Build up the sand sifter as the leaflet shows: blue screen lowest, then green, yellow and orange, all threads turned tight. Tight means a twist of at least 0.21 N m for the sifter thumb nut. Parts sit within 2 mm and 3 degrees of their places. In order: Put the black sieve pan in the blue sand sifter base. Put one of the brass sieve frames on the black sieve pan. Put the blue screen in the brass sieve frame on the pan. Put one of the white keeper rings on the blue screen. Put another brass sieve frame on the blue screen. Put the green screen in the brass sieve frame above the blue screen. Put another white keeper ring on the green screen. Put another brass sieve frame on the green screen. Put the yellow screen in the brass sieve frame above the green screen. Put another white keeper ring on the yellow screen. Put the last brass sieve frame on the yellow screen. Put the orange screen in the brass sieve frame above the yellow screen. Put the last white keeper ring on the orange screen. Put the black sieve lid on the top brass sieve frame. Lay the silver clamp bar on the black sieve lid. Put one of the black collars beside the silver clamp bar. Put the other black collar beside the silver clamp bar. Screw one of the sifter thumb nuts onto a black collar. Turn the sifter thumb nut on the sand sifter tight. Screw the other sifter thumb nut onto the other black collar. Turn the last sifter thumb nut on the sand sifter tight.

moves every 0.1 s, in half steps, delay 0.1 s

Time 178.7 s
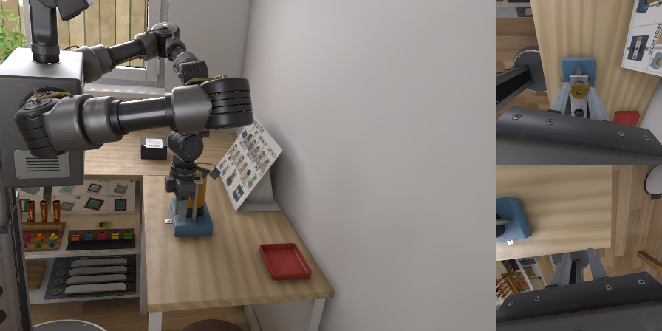C523 R471652499500600500532500405032e495555451 L468644591501600500599499512033e434552636

L500500500500370500500
L500500500499370501500
L500500500499370501500e500498497
L500500500500380500483e499486493
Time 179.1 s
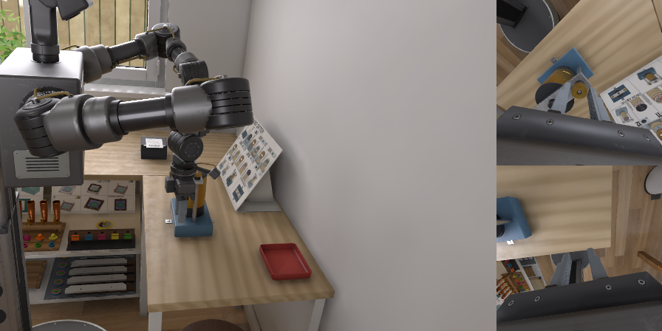C523 R471653499500600500532500405032e495555451 L468644591500600500552500585033e434553636

L500498500500420500500
L499500499500466500500
hold
L499498501500508500500
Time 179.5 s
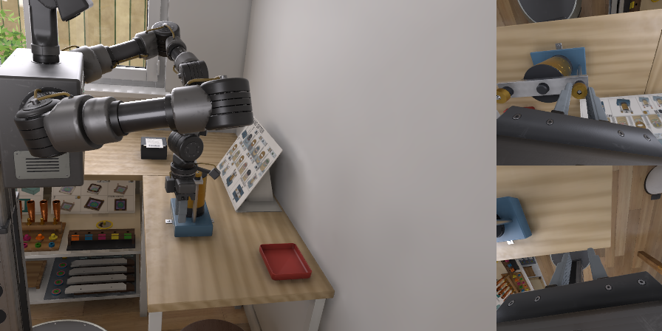C523 R471652499500600500532500405032e495555451 L469644591500600500508500600027e434551636

L499500501500550500500
L499500501500598500500e499486493
L499500501500624500500
L499500501500630500500
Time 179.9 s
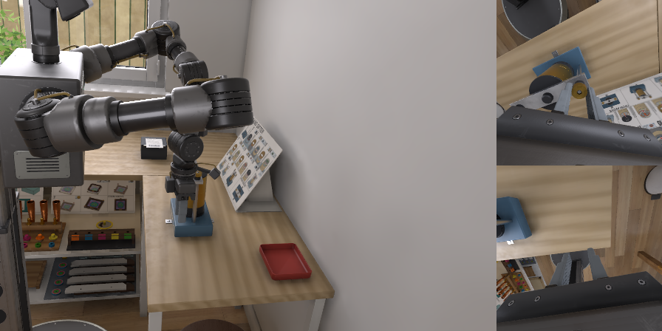C523 R471652499500600500532500405032e495555451 L468644591500600500549500587027e434550635

L499500501500630500500e498482494
L499500501500630500500
L499500501501630499500
L501500501501630499500e499484490
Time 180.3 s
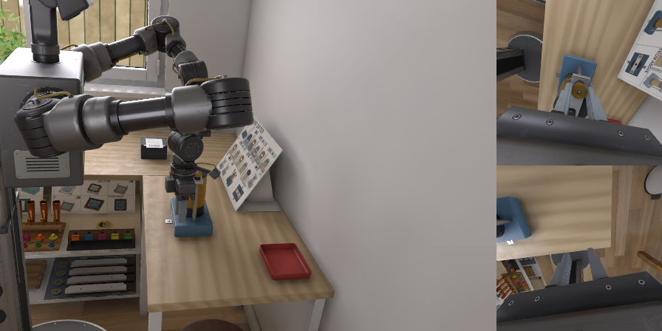C523 R471653499500600500532500405032e495555451 L468644591500600499599500516027e433547634

L501500501500630500500
L501500501500630500500
L501500501501628499500e499482490
L501500501501630499500
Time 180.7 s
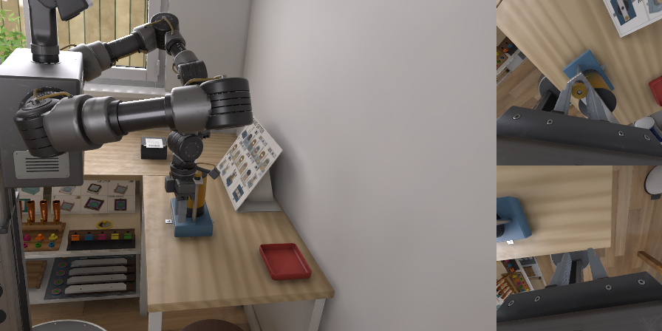C523 R471652499500600500532500405032e495555451 L468644591500600500574500432027e433544632

L501500501500630500500
L501500501500630500500e499482487
L503500500500630500500e500496497
L503500500500630500500
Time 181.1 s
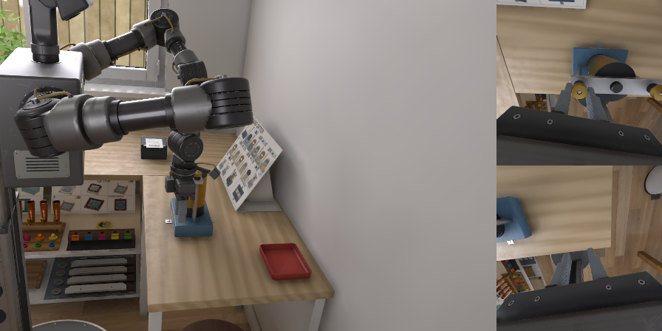C523 R471652499500600500532500405032e495555451 L468644591499600500493500400027e433541630

L503500500499630499500
L501500499499632499500e500498500
L501500499500630500500e500504503
L501500499500630500500
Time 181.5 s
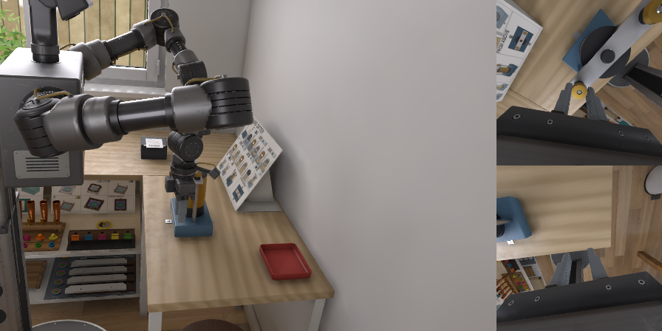C523 R471652499500600500532500405032e495555451 L468644591500600500418500443027e433541630

L501500499500630500500
L501500499500630500500e501502501
L501500499500630500500
L501500499500620500510
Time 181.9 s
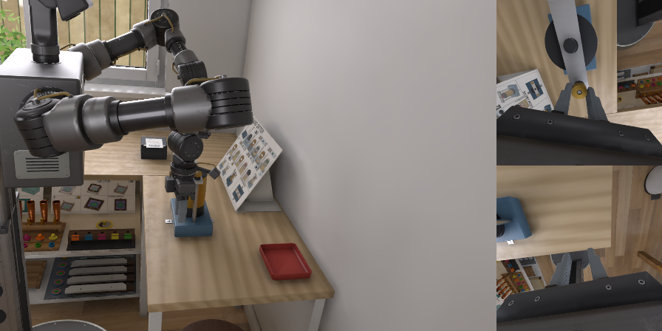C523 R471652499500600500532500405032e495555451 L468644591500600501404500529027e433541629

L499500499500580500506
L499500499500534500500
hold
hold
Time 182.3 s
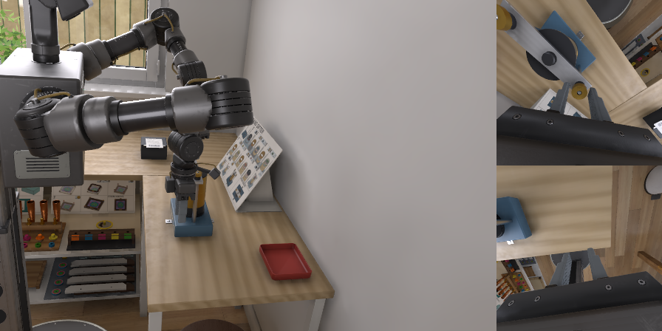C523 R471653499500600500532500405032e495555451 L468644591500600501428500569033e433540629

hold
hold
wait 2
L500500500500492500500
L500500500500452500500
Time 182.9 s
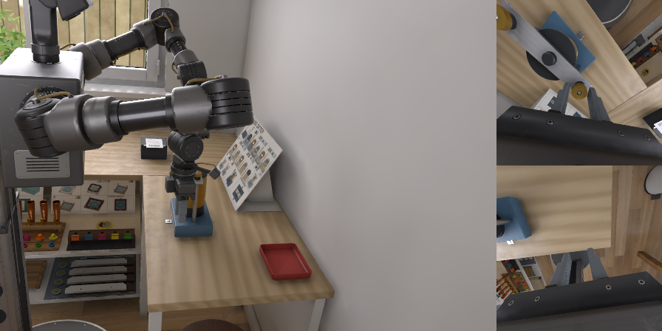C523 R471653499500600500532500405032e495555451 L468644591500600501428500569033e433540629

L500498500500404500500
L500500500500376500500
L500500500500370500500
L500500500500372500500e499514511
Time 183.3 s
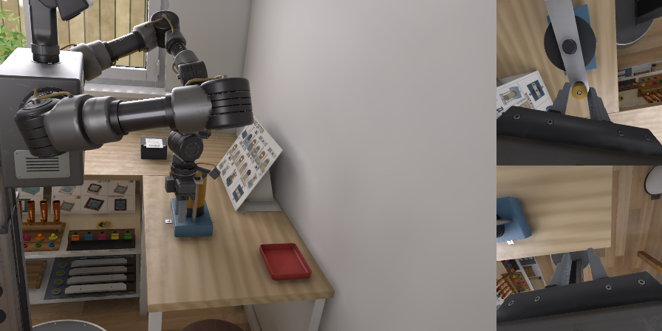C523 R471652499500600500532500405032e495555451 L468644591500600501401500511033e433543631

L500500500500370500500
L499500499499370499500
L499500501500372500500e499512508
L500500500500370500500
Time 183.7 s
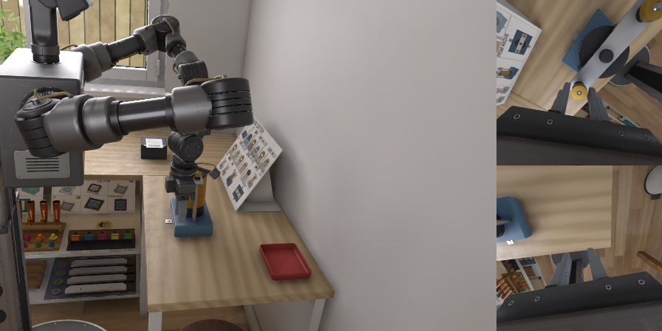C523 R471653499500600500532500405032e495555451 L468644591500600500429500429033e434546633

L500500500500370500500
L500500500500370500500
L500500500500370500500e499512508
L500500500500370500500
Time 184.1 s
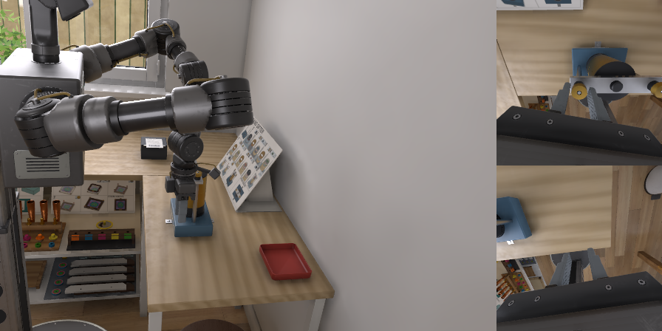C523 R471653499500600500532500405032e495555451 L468644591500600499511500401033e433549635

L499500499500372500500
L499500499500370500500
L500500500500370500500e503510500
L500500500500370500500e500488494
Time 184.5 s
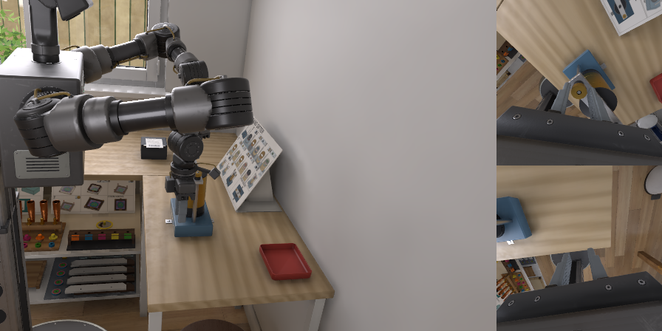C523 R471653499500600500532500405032e495555451 L468644591500600500578499438033e434553636

L500500500500370500500
L499500499500370500500e500500500
L500500500499370501500
L500498500499370501500e499490496
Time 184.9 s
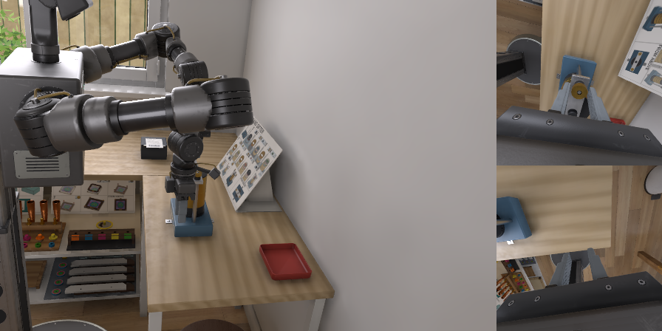C523 R471653499500600500532500405032e495555451 L468644591501600500594499533033e434552636

L499500501500370500500
L500500500500370500500e502498496
L500500500500378500484
L500498500500420500500
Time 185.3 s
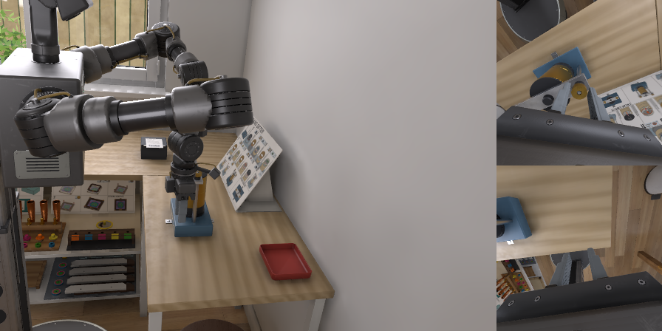C523 R471653499500600500532500405032e495555451 L468644591500600500533500594033e434552636

L500500500500466500500
hold
L500500500500508500500
L500500500500552500500
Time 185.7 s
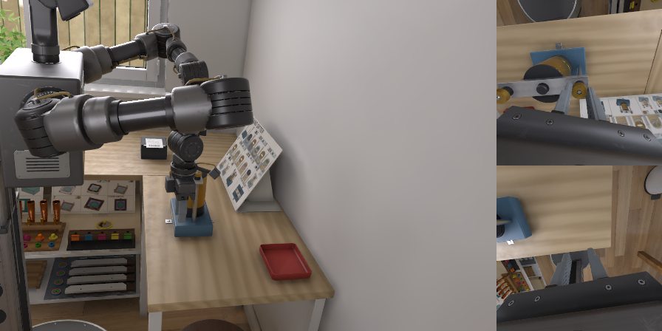C523 R471652499500600500532500405032e495555451 L468644591500600500509500600027e434553636

L500500500500598500500e499488496
L500500500500624500500
L500500500500628500500
L500500500500628500500e499484493
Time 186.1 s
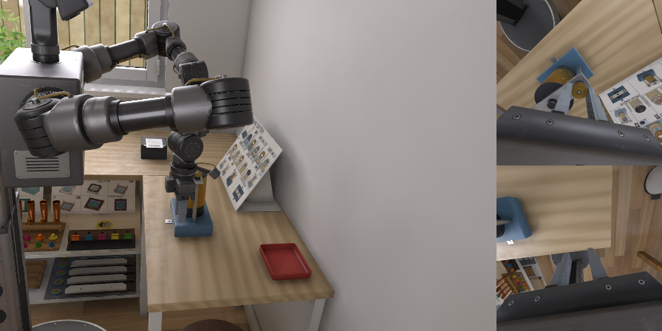C523 R471652499500600500532500405032e495555451 L468644591500600500568500573027e434551636

L500500500500630500500
L500500500500630500500
L501500501500630500500e499482490
L501500501500630500500
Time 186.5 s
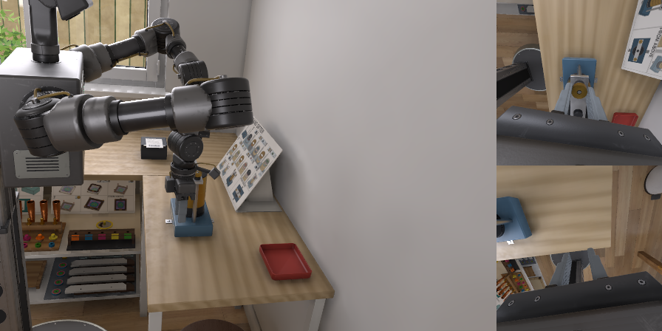C523 R471652499500600500532500405032e495555451 L468644591500600499600500493027e434549634

L501500501501630499500
L501500501501630499500e499484490
L501500501500630500500
L501500501500630500500
